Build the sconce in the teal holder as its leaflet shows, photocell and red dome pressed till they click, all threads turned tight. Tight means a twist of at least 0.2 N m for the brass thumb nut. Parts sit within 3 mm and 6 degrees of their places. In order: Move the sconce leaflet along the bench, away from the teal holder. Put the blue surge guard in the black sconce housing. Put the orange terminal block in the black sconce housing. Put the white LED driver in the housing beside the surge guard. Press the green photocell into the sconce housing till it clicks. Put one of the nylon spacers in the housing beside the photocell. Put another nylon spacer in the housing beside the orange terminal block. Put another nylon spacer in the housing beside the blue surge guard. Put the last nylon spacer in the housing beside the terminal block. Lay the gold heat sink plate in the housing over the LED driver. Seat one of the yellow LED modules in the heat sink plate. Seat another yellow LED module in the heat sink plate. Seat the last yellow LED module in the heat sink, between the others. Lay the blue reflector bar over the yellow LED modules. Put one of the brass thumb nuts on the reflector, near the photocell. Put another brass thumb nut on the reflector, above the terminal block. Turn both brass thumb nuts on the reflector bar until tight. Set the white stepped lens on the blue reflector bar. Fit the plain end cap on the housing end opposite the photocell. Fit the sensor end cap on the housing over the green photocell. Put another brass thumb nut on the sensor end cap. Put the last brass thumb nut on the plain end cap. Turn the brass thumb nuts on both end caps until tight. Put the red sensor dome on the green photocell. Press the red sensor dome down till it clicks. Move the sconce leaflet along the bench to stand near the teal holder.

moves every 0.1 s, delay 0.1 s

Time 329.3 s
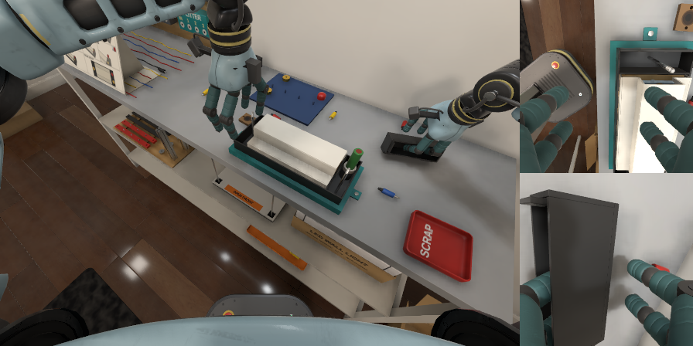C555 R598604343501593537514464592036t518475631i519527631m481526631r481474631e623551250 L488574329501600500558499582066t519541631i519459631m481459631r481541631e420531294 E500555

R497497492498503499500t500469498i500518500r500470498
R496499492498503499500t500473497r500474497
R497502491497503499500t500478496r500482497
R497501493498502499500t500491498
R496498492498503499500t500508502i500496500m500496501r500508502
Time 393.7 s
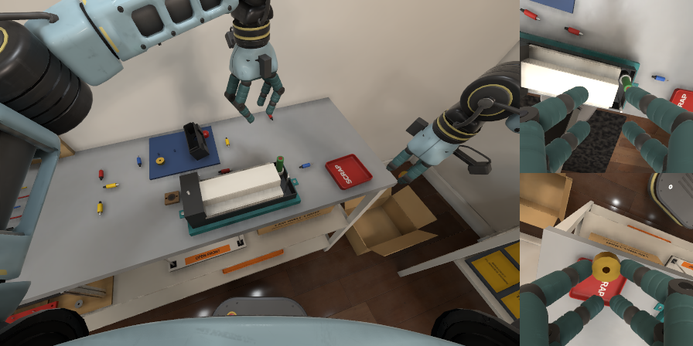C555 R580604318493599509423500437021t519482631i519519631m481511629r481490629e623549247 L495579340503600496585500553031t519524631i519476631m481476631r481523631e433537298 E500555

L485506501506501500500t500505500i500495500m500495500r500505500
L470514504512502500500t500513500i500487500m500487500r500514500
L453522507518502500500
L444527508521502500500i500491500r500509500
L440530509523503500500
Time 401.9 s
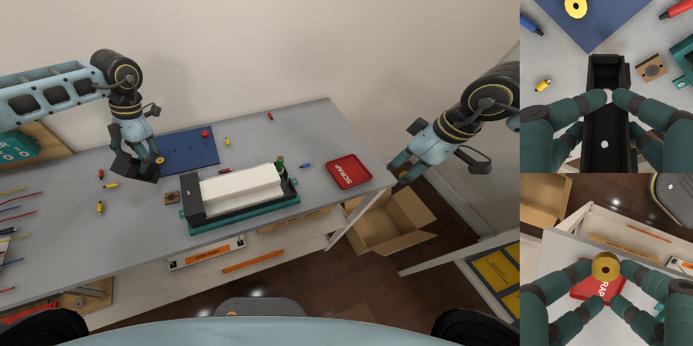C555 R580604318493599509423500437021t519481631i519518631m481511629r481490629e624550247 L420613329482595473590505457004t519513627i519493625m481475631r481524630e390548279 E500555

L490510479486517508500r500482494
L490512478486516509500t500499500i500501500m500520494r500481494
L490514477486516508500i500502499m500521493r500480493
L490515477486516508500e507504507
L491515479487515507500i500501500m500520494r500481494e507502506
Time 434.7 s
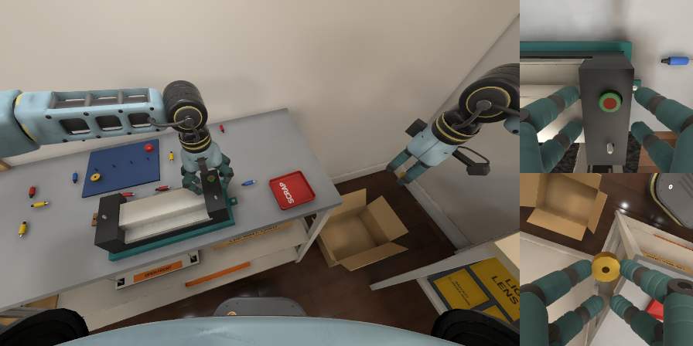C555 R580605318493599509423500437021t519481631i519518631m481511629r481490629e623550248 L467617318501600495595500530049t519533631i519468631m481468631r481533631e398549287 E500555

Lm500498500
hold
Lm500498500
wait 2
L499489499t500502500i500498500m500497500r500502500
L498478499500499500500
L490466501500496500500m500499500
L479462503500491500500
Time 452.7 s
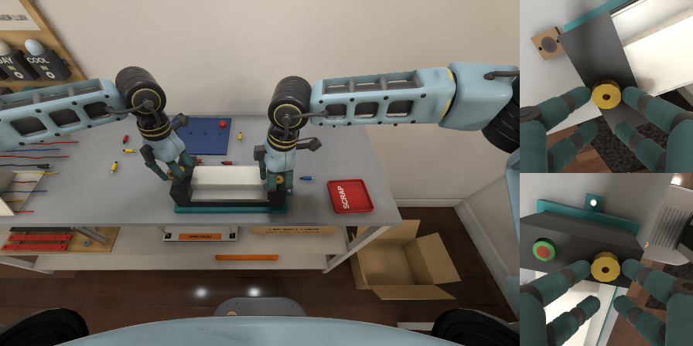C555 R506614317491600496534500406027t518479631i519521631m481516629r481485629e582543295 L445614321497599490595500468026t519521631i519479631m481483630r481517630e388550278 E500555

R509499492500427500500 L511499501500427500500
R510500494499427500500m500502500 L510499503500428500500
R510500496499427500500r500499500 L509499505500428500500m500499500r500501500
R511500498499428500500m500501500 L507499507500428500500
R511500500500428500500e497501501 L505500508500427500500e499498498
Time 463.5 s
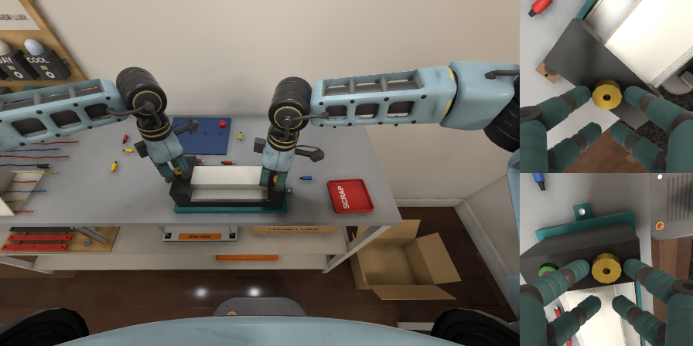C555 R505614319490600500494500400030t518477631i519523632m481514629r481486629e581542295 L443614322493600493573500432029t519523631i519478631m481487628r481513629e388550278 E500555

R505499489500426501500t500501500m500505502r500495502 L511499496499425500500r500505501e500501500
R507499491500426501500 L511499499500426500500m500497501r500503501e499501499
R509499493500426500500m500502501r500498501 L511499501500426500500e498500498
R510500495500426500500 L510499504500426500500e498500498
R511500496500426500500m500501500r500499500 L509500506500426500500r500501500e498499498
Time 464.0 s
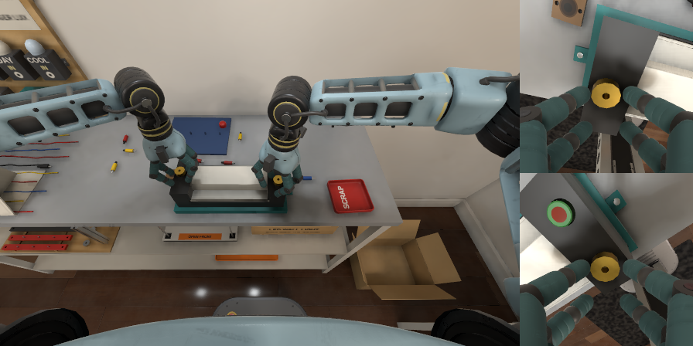C555 R508614315495599491586500449028t518478631i519522631m481521631r481479631e582545295 L448614321504599490594500535028t519522631i519478631m481479631r481521631e388550277 E500555

R511500498500426500500 L507500507500426500500e499499499
R511500501500426500500 L506500508500426500500e498499498
R510500504500426500500 L503500509500426500500e498499498
R509501506500426500500 L501500510500426500500e499499499
R507501507500426500500 L499500510500426500500e500499500
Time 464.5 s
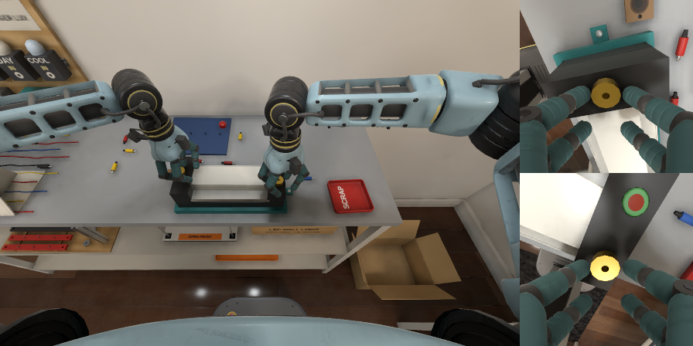C555 R512615315505599491585500553028t518478631i519522631m481522631r481478631e581546295 L451615325510599499512500599028t519522631i519478631m481478631r481522631e387550276 E500555

R506501508500426499500 L497501509500426500500e501499501
R504500507500439499500 L496501507500439500500e501498501
R502500504500463500500 L497500503500462500500
R501500501500484500500
hold
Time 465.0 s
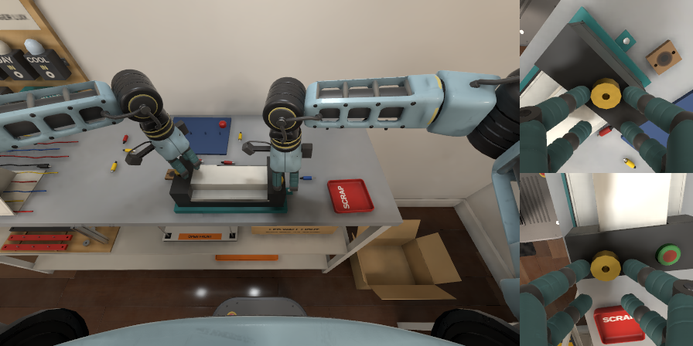C555 R514615318511599499507500600028t518478631i519522631m481522631r481478631e580546296 L449615329507599507426500568028t519522631i519478631m481478631r481522631e387549276 E500555

hold
hold
R501499498500504500500t500505500i500496500m500495500r500505500 L501500499500504500500t500495500i500505500m500505500r500495500
R501499497500511500500 L502500498500511500500
R500499494500531500500i500496500 L504499495500531500500t500499500i500503500m500502500r500498500
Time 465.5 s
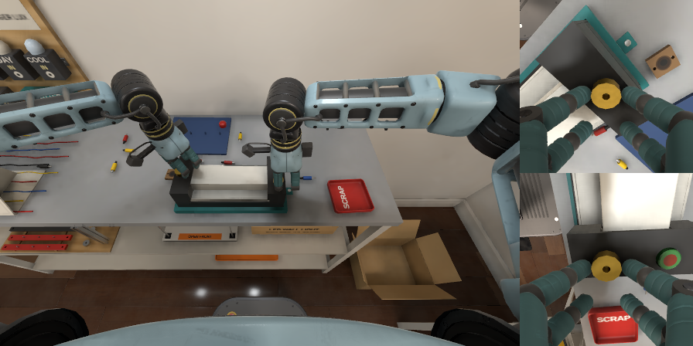C555 R514615318511599499505500600024t518481631i519521631m481520631r481480631e580546296 L449615329507599507425500566024t519520631i519480632m481480631r481520631e387549276 E500555

R498500492500552500500t500503499i500497499m500497499r500503499 L505499492500552500500t500493497i500514495m500511496r500489496
R496500491500567500500t500509497i500488496m500489496r500511496e500499500 L504499490501567500500t500485493i500524489m500521490r500479490
R494500491501572500500t500515494i500480492m500481492r500519492 L503500489500572499500t500483492i500526487m500523488r500477488
R492499493501574500500i500480492 L501499489500574499500t500483493i500526488m500516492r500484492
R491499494501574500500t501513495i500484494m500492497r500508497 L499499489500574500500t500484494i500525488m500511495r500489495e503499503
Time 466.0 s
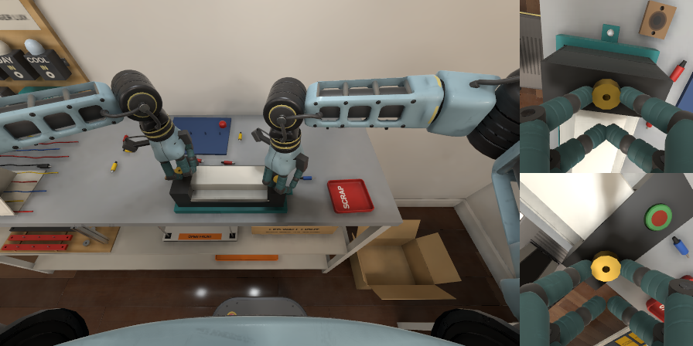C555 R513615315507599492576500565020t518482631i519518630m481506627r481494627e580546296 L451615326511599500496500600019t519518630i519482631m481495626r481506626e387550276 E500555

R491499497500574500500t501510496i500487495m500498499r500502499e502498499 L496499490501574500500i500525489
R491499499500574500500t501508497i500490496m500501500r500499500 L494499491501574500500t499485495m500510496r500490496
R491499502500574500500t500507497i500491497m500502500r500498500 L492499492500574500500t499486495i500524490m500509496r500491496
R492500504501575500500t500507498i500492498m500502501r500498501 L491499494500575500500i500522490m500508496r500492496
R493499506501575500500t500510497i500490497m500499500r500501500 L491499496500575500500t500487496i500520492m500506497r500493497
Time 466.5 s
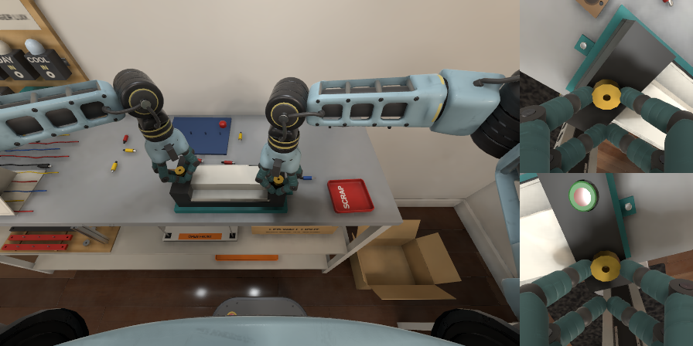C555 R508615314497599490593499463021t518481631i519518630m481508627r481492627e581546295 L448615322506599491587500549019t518518630i519483631m481494627r481506627e388549277 E500555

R494499508501574500500t500513496i500485495m500494498r500506498 L490499499501574500500t500488497i500518493m500505498r500495498
R497499509500574500500t500513495m500494497r500506497e500493499 L490499501501574500500t500489496i500517493m500504498r500496498
R499500510500574500500t500511496i500487495m500496498r500504498e499491499 L491500503501574500500t500490497i500515494m500502499r500497499
R502500510501574500500t500509497i500489496m500499499r500501499 L492500505500574501500t500491497i500513495m500501500r500499500
R504499509501574500500i500490496m500501500r500499500 L494499507500574501500t500492497i500511496m500499500r500501500
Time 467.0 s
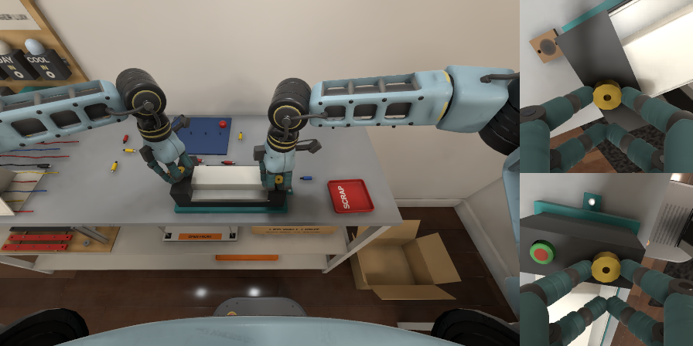C555 R505615318490599498510499400020t518482631i519518631m481507627r481494627e582543295 L444615322495600491583499445020t518518631i519483631m481493627r481506627e389550278 E500555

R506499509501574500500t501508497 L496499508500574501500t500493498e502497502
R507499507500571500500 L498499509500570500500i500510497m500499501r500501501e500496500
R506499504500550500500t501509497i500488496m500498499r500502499 L499499506500550500500t500492498i500511496m500501500r500499500
R504499501500527500500t500510497i500487496m500497499r500503499 Lt500490497i499513495m500502499r500498499
Rt500511496i500485494m500496498r500504498 Lt500491497
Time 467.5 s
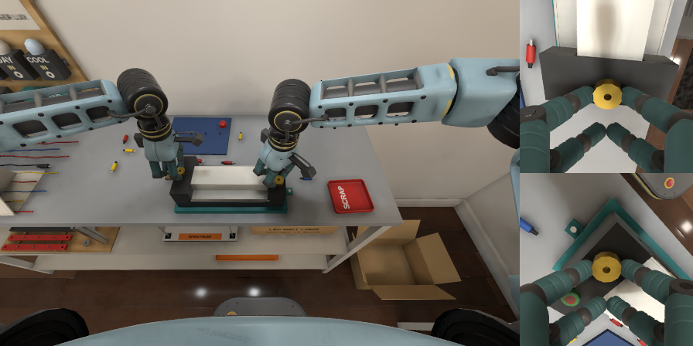C555 R507615322493599507425500434020t518482631i519519630m481507627r481493627e581540294 L442615325490599499503500400020t518519631i519483631m481492628r481508628e389549278 E500555

Lt500493498i499510497m500499500r500501500
Rt501510497i500486495m500497499r500503499 Lt500495499i499506499m500495502r500505502
Lt500496499i499505499m500494502r500506502
R501499498500497500500t500505499i500493498m500499500r500501500 L501499499501498500500t500498499i500503499m500498500r500502500
R501499497500492500500t499500500i500500499m500500499r500500499 L501499498501495500500t500499500i500501500m500503499r500497499
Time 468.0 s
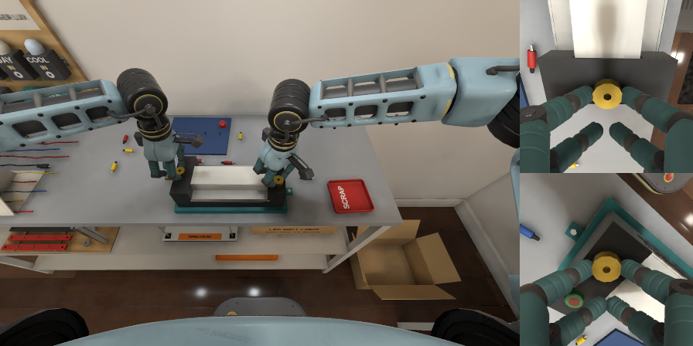C555 R507615322493599508422500438020t518482631i519519630m481507627r481493627e581540294 L442615325490599500500500400021t518519631i519482631m481489629r481511629e389549278 E500555

R500499496500477500500t500498500i500502500m500502500r500498500 L501499496500480500500t500502500i500498500m500502499r500498499
R498498493500456500500t500497500i500503500m500504500r500496500 L502499493500458500500t500504500i500496500m500499500r500501500
R497498491500438500500 L504499491500439500500t500503500m500498500r500502500
R497498490500428500500i500502500m500502500r500498500e501508501 L506498490500429500500t500501500
R499499489500425500500i500499500m500505501r500495501e500507501 L508498491500425500500t500499499m500493501r500507501e501499501
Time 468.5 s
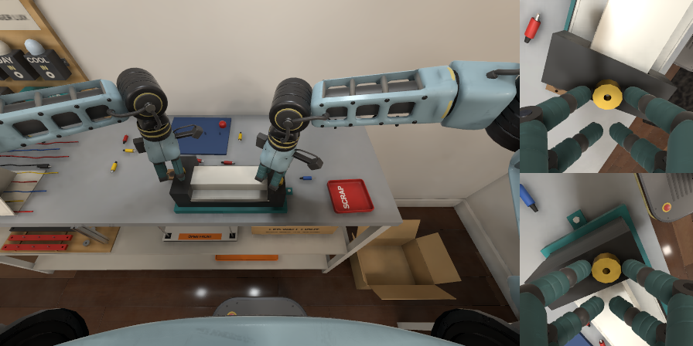C555 R506615320490599503464500407027t518479631i519522631m481510627r481490627e581541294 L442615324491600495549500413028t518523631i519478632m481489628r481511628e388550278 E500555

R501499488500424500500m500507503r500492503e500506501 L509498492499425500500t500499500m500491502r500509502e501498501
R504499488500424500500i500499500m500508503r500491503 L510498494499425500500m500492502r500508502
R506499489500424500500t501499500m500507503r500493503 L511498497500425500500m500494502r500506502
R508499491500425501500i500501501 L511499500500424500500
R509499493500425501500m500503501 L511500501500424500500
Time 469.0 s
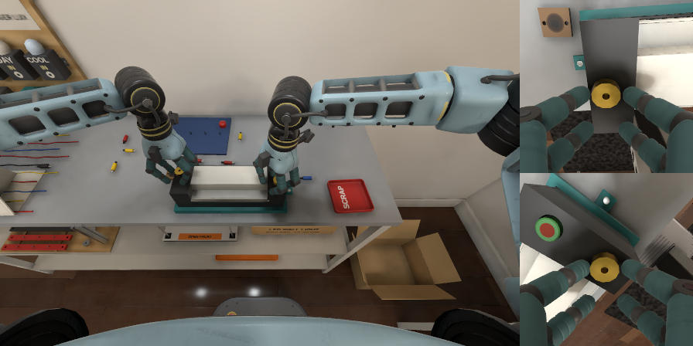C555 R507614315493600493568500427027t518478631i519521631m481519630r481481630e582544295 L446614321501599490600500504028t518522631i519478632m481480630r481520631e388550277 E500555

R510499495499425500500r500498500 L510500503500425500500e498499498
R511500497500424500500r500499500 L509500505500425500500r500501500e500496499
R511500500500424500500m500501500r500499500e495500502 L507499508500425500500e499497498
R511501502500424500500 L505500509500425500500e498499498
R510500505500424500500m500501500 L503499510500425500500e500499500
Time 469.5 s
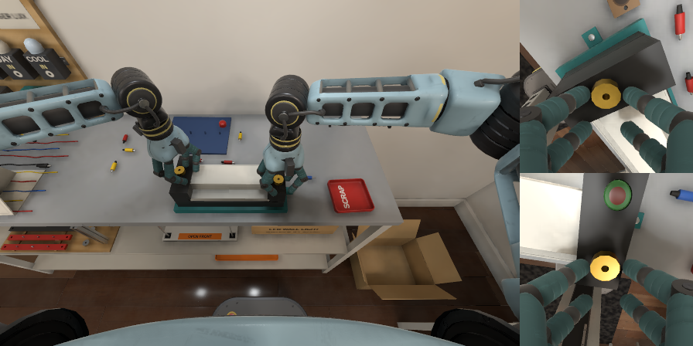C555 R511614314503599490596500529028t519478631i519522631m481521631r481479631e581546295 L450614324510599496540500592028t518522631i519478632m481479631r481522631e387549276 E500555

R509501506500425500500 L500501510500425500500e500499500
R507501508500425500500 L498501509500425500500e500500500
R505500509500425500500 L496501508500425500500e500499500
R503500508500437500500 L496500506500438500500e502498502
R502500504500461500500 L497500504500461500500
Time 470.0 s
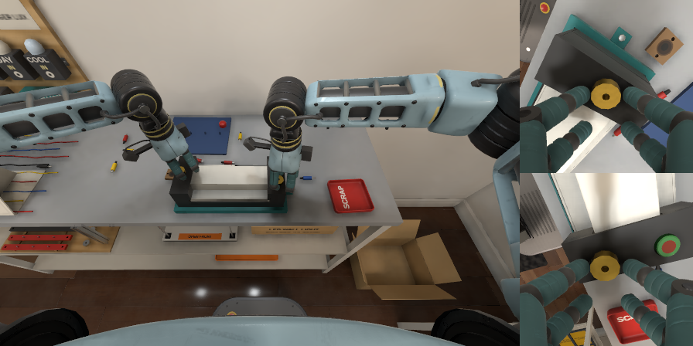C555 R514615318510599498516500599028t519478631i519522631m481522631r481479631e580546296 L450615328508599506436500577028t518522631i519478632m481479631r481522631e387549276 E500555

R501500501
hold
hold
hold
R501500498500505500500t500506500i500494500m500495500r500504500 L501499498501504500500t500495500i500506500m500505500r500495500
R501500497500513500500 L502499497501512500500
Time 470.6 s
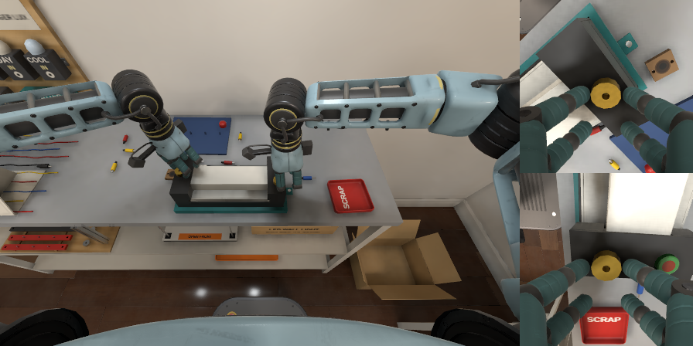C555 R514615319510599501493500600028t519478631i519522631m481522631r481479631e581546295 L449615329506599508420500560028t518522631i519478632m481479631r481522631e387549276 E500555

R500500494500533500500r500504500 L503499494500532500500t500495500r500495500
R498500491500553500500t500507497i500488495m500490496r500510496 L505499492500553500500t500495498i500509497m500506498r500494498
R496500490500568500500t500514494i500478490m500481492r500519492 L505499490500567500500t500489495i500518492m500514494r500486494
R494500490500574500500t500514494i500478490m500482492r500518492 L504499489500573500500t500487494i500522490m500517492r500483492
R492499492500575500500t500512495i500481492m500491496r500509496e500499500 L501499488500575500500t500489495i500518492m500511495r500489495e502500502
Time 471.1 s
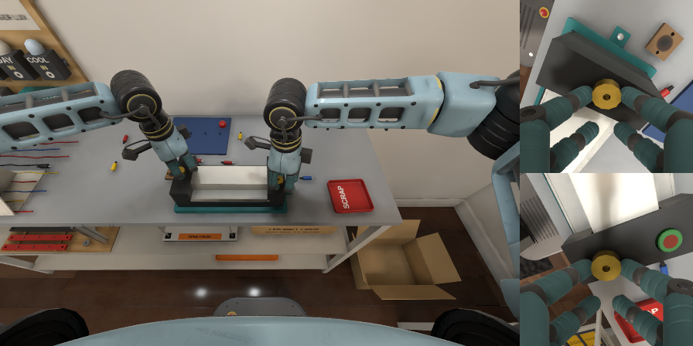C555 R514615316509599495544500590020t519482631i519518631m481510628r481490628e580547296 L450615327510599504460500592020t518518631i519482631m481488629r481513629e387550276 E500555

R491499494500576500500t500511496i500484494m500497499r500503499 L499499489500576500500t500489496i500517493m500504498r500496498e504499504
R490499496500576500500t500510496i500485494m500499499r500501499 L497499489500576500500i500518492m500504498e504498504
R490499498500576500500 L495499490500575500500t500487495i500520491m500506497r500494497
R490499501501576500500t500509496i500486494m500499499r500501499 L493499492500575500500
R491499503501576500500t500511496i500484494m500497499r500503499 L491499493500575500500m500507497
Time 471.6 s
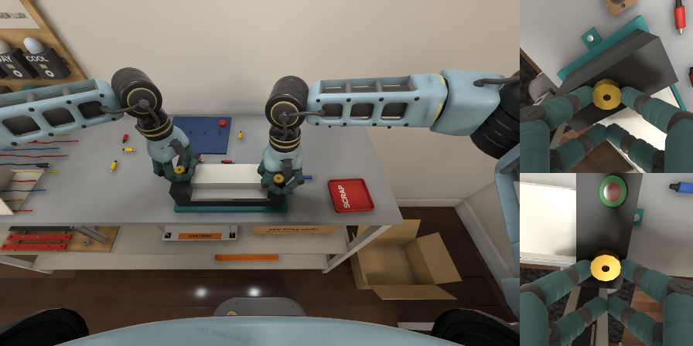C555 R510614314500599489600500500020t518482631i519518631m481507627r481493626e581546295 L450614323508599493564500577020t519518630i519482631m481494626r481507626e388549277 E500555

R492499506501576500500t501513495i500482492m500494497r500506497e501492499 L491499496501575500500r500493497
R494499508500576500500t501515494i500479491m500491496r500509496 L490499498501575500500
R496499509500576500500t501516494 L490499500501575500500
R499499510500576500500 L491499503500575501500
R502499510501576500500t500515494 L492498505500576501500e503497503
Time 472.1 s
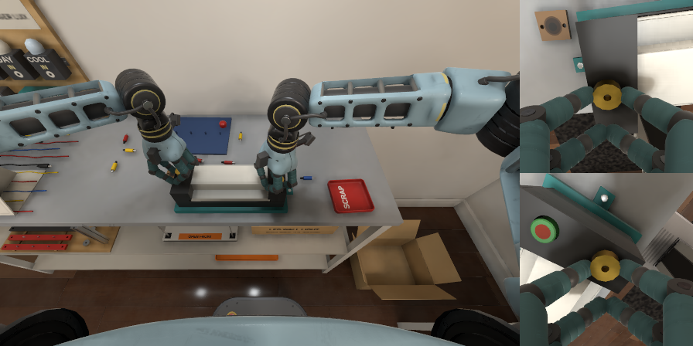C555 R506615316491599495544499410020t518481630i519517631m481506626r481494626e582544295 L445615321498600490597499477019t519518630i519483631m481494626r481506626e388550277 E500555

R504499510501576500500 L493498507500576501500e502496502
R507499509501576500500 L495498508501575500500t500485495i500521491m500507496e500497500
R508499507500572500500 L497499508501571500500e499498499
R507499504500551500500 L499499506500550500500
R505499501500527499500 L500498502500527501500
